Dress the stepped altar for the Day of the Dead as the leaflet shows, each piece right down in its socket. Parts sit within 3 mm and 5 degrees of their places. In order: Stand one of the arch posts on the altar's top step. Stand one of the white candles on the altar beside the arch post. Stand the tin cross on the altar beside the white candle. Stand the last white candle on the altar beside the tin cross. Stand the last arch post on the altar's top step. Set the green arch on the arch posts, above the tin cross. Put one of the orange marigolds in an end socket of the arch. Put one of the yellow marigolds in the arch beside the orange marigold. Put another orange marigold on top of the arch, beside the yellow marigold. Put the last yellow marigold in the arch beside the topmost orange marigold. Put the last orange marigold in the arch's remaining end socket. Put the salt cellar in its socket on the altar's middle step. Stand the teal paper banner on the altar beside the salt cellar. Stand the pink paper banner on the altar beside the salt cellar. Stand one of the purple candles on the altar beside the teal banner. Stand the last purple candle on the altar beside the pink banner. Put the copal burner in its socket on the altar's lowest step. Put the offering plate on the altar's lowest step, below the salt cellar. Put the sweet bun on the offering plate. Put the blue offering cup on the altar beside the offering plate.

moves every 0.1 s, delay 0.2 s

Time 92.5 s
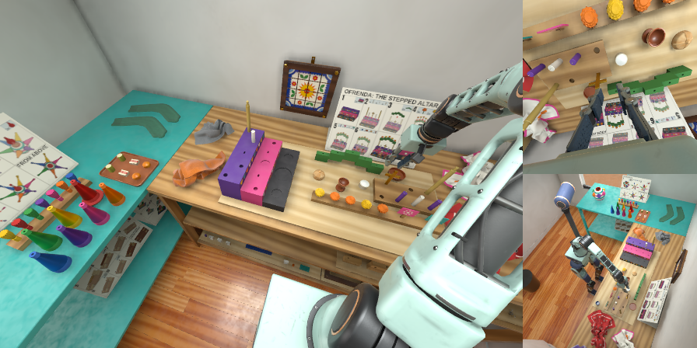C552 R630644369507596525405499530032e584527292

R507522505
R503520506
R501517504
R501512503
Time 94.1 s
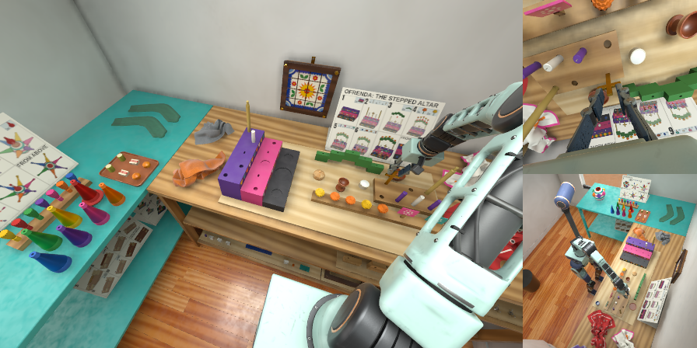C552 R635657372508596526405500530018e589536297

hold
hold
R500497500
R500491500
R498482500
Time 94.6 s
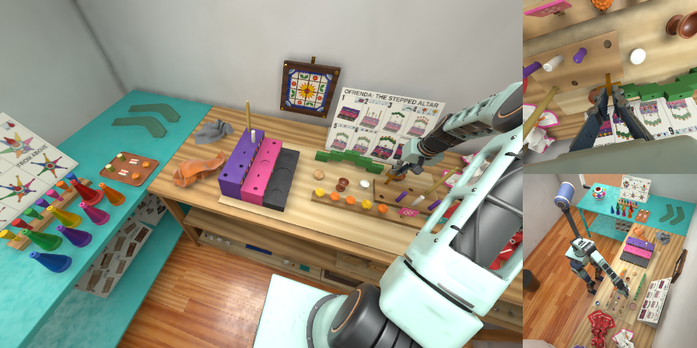C552 R635657372508596526405500530011e589536297

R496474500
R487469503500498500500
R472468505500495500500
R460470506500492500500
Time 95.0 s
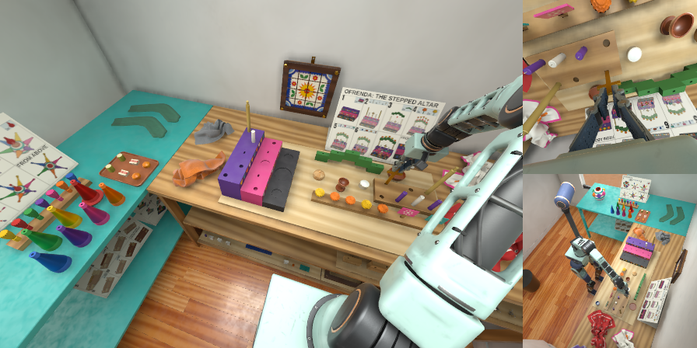C552 R632646372508596526404500529012e585530294

R455474507499489500500
R452477508499486500500
R451480508499484500500
R450483508500484501500
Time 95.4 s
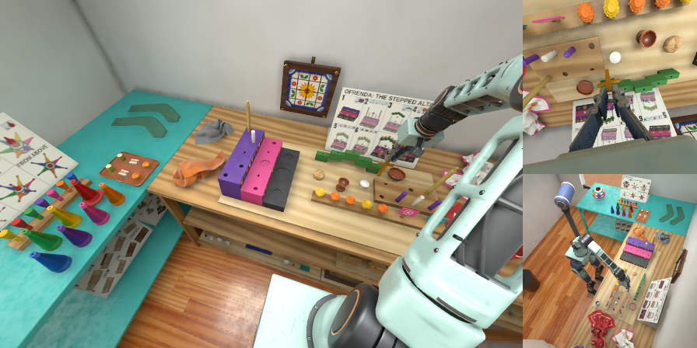C552 R614634375505596527401501514011e576521290

R449484508500483501500
R449485508500482501500
R450486508500482501500
R451487508500482500500
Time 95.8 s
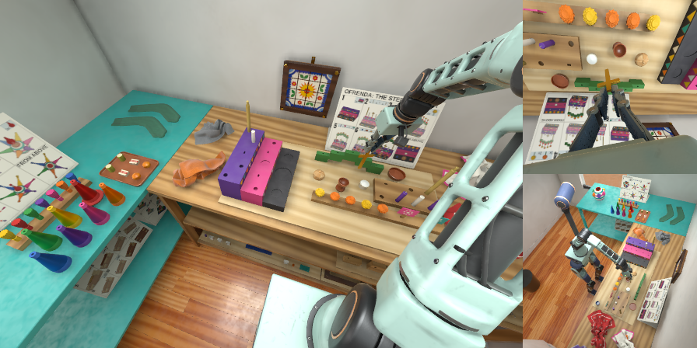C552 R591627379497596527401501488011e569516288

R452488508500482500500
R452489508500482501500
R454490508499482501500
R453491508500481500500
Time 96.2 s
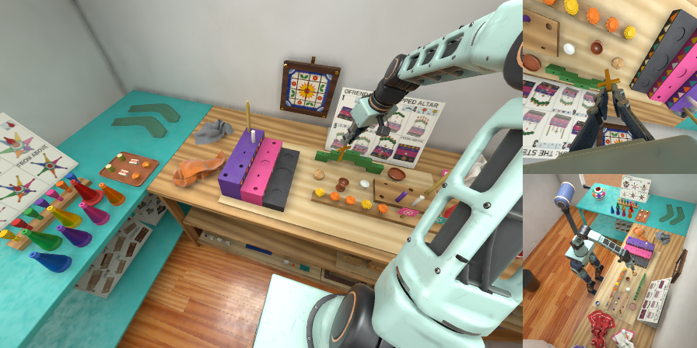C552 R572622382491596525407501465011e565514288

R452492507500482500500
R452492507500483501500
R451492508500482501500
R450493508500482501500
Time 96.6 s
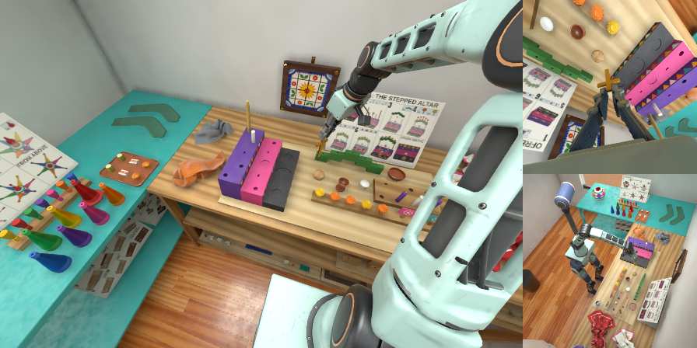C552 R552618385485597521420500440011e561515291

R449494508500482500500
R447495508500482500500
R446495508500483501500
R448497508501485501500
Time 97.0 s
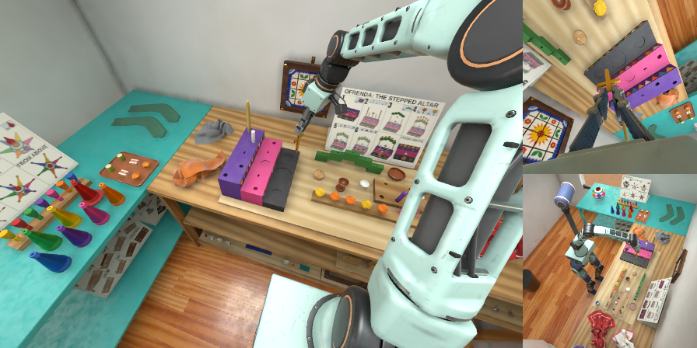C552 R529615389479597516439500420011e556519297

R447498508501485500500
R446501508500486500500
R447504508500488501500
R450509508501492501500
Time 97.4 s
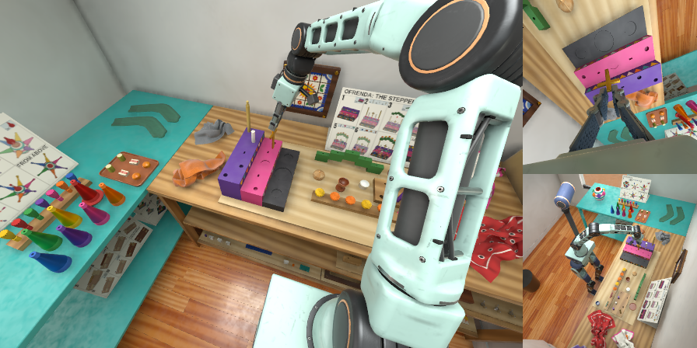C552 R503614393476597509462499407011e549525306

R455515507
R467519505
R483521502
R497517501
